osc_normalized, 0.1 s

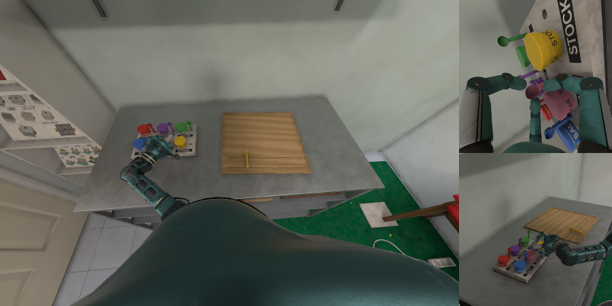R 625 185 84, 86 -26 -45, -9 78 -62, 33, tips 0 -25 137, 20 12 135, -22 13 137. Base. Camera 98 -15 689, 53 -11 -84, -21 -98 0

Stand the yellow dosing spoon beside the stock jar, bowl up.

[0.000, 0.000, 0.000, 0.000, 0.000, 0.000, 0.54, 0.000, 0.000, 0.000, 0.007, 0.001, 0.003, 0.000, 0.000, 0.000, 0.000, 0.000, 0.000]
